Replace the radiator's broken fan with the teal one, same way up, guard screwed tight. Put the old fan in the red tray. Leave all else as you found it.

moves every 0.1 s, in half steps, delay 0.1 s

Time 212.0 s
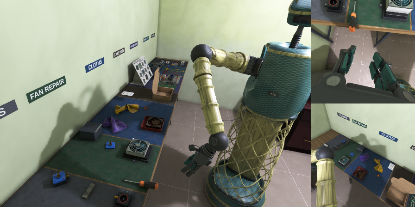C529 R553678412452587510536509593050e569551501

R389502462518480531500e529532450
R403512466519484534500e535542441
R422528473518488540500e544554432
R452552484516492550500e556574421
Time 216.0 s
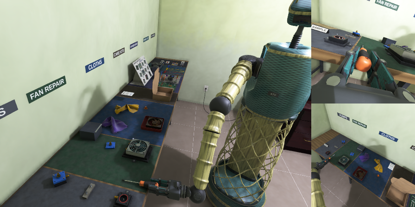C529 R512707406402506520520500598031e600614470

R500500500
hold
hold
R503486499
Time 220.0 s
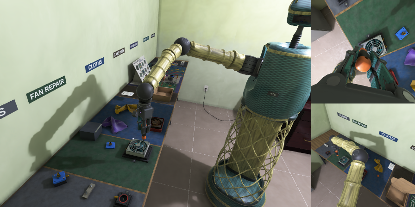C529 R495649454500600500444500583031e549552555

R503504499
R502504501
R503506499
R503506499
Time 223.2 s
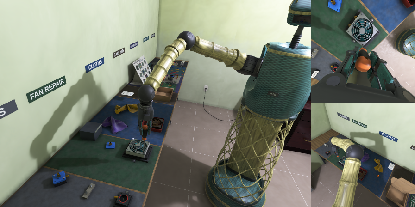C529 R496652455500600500599500513031e553541548

R503504499501610498500e513480473
R504504497501610498500
R501504498501612498500
R501504498502614496500e518480462
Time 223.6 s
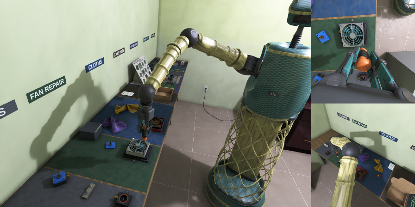C529 R496652455499600499578500437031e556535542

R501504498502616496500
R503504499501616498500
R503504499501616498500e521482457
R501504498501616498500
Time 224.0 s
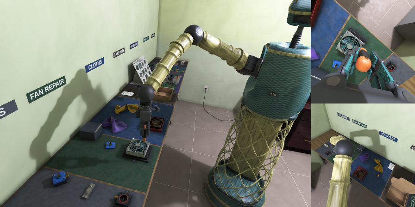C529 R496652455499600499504499400031e561530534

R500504500502616496500
R500504500501614498500e525486452
R500504500501582498500
R502504501501536498500
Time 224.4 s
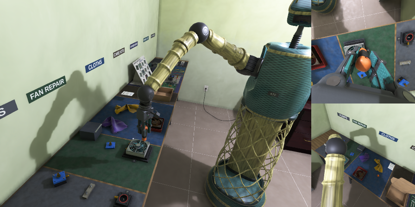C529 R496652455500600500427500431031e566526525

hold
hold
R502496501
R502488501503492499500
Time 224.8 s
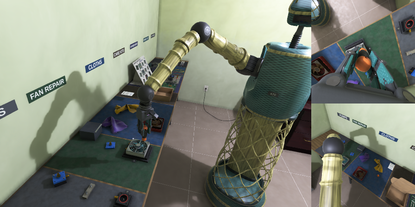C529 R496652455500600500417500444031e567525523

R503486499502452501500
R503492499500410500500e479512539
R504498502500390500500e469520550
R501500503498386499500
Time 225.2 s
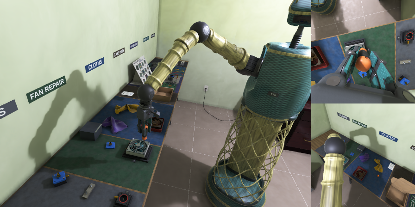C529 R496650454500600501441501419031e566526526

R502498501498386499500
R503498499500386500500e476526540
R505496498499386502500
R504498502499386502500
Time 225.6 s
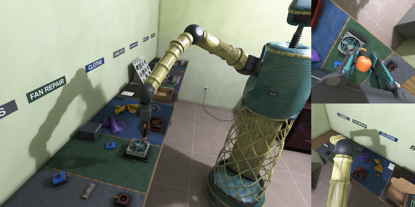C529 R496650455501600500522500402031e560531536

R501498503500388500500e480528537
R502500501500390500500
R502500501500390500500
R502498501500390500500e484526528
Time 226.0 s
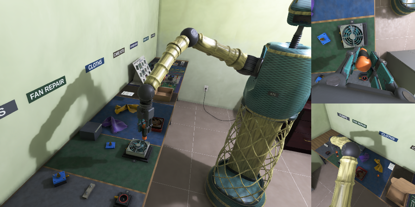C529 R496650455500600500587500451031e556536543

R502496501500392500500
R501498503500390500500
R501500503498390499500e488526525
R502500501500390500500
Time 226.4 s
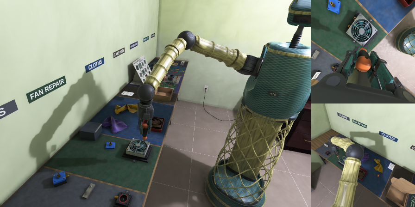C529 R496650455500600501595500530031e553541548

R500498500499392502500e489526519
R500496500499394502500
R499498502500396500500
R500498500500396500500e492524512
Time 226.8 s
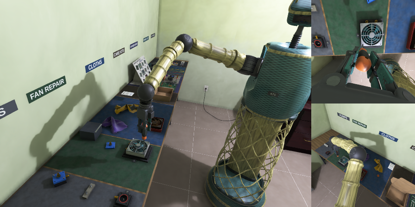C529 R496650456500600500545500589031e551546553

R501500498500396500500
R500500500500396500500
R501498498500402500500
R501496498500438500500e495516506
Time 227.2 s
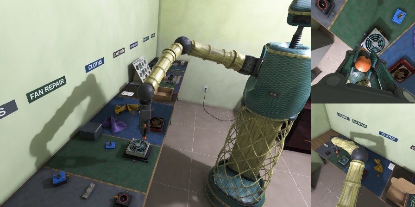C529 R496650455500600500470500595031e549550555

R503496499500476500500
hold
R502500501
hold
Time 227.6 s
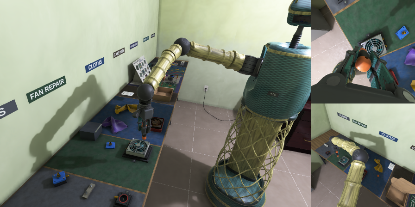C529 R496650455500600500444500583031e549552556

R501498498
R499500497
R499508497
R501516498500508500500
R503512499500544500500
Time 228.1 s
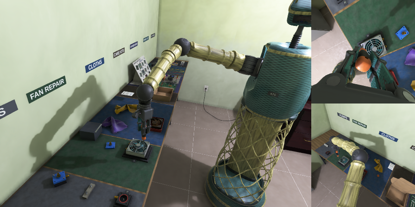C529 R495651455500600500444500583031e549553555

R504506500500582500500
R504506500502600501500e505484489
R504506500502604501500
R503506499500606500500
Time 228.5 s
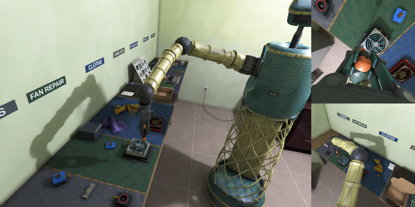C529 R495652455500600500491500600031e549551554

R503506499500606500500e506484487
R504506497500606500500
R504506497500610500500
R502506496498612499500e509480482
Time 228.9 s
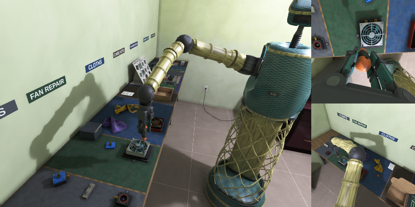C529 R496652455500600501563499577031e551546551

R502506496497610501500
R502506496499610502500e510480480
R502506496499612502500
R500506496499612502500
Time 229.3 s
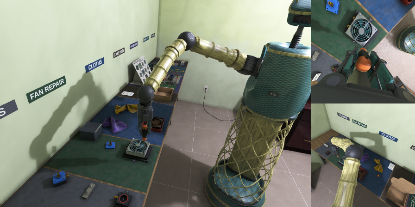C529 R496652455500600501600499507031e553541546

R499506497499610502500e513478473
R501506498500610500500
R501508498500614500500
R501508498500616500500e519476465
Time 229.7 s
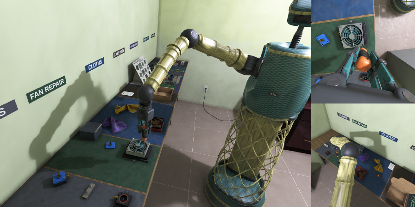C529 R496652454501600500573500432031e556536541

R502508496500618500500e520478463
R501508498500616500500e519480460
R501508498500616500500e523478458
R501508498500618500500e524482456
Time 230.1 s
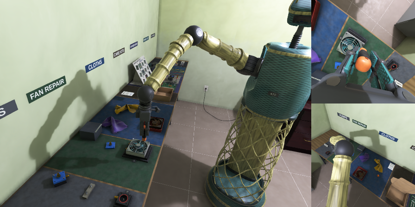C529 R496652454500600500497500400031e561531533

R501508498500616500500
R501508498500608500500
R501508498500568500500
R501508498500528500500
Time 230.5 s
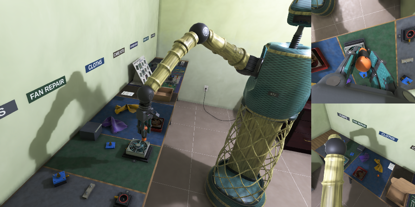C529 R495652454500600501424500435031e567526523

R500508500498506499500
hold
R500506500
R501498498
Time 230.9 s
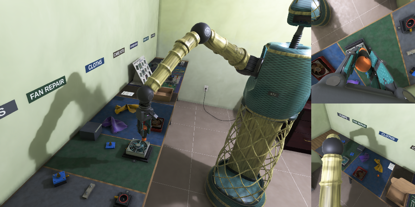C529 R495652454500600501417501444031e567526522

R503492499499492502500
R503490499499452502500e487500527
R503492499497410501500e475512543
R502498501498390499500e470522543
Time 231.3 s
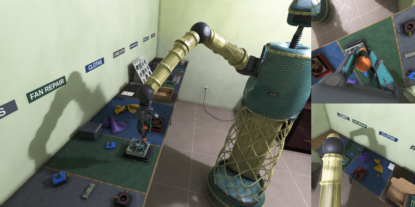C529 R495651454500600501426500433031e567526524

R503500499500386500500
R503500499500386500500e475524543
R505498498500384500500
R504496502500384500500e476528541
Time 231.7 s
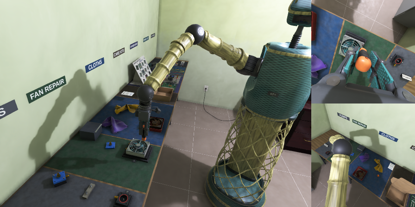C529 R496651454500600500500500400031e561530533

R502496501500386500500
R502500501500388500500
R503500499500388500500e482528533
R504498502500390500500
